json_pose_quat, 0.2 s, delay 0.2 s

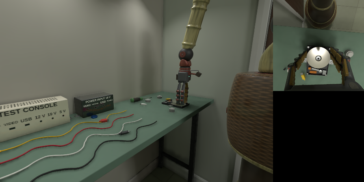R 440 8 859, 0 0 -100, -15 99 0, 90. Camera 52 771 1083, 72 -67 -19, -68 -73 -2
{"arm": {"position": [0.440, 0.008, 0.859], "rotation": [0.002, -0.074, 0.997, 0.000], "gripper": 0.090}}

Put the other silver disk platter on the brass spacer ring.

{"arm": {"position": [0.447, 0.007, 0.848], "gripper": 0.086}}
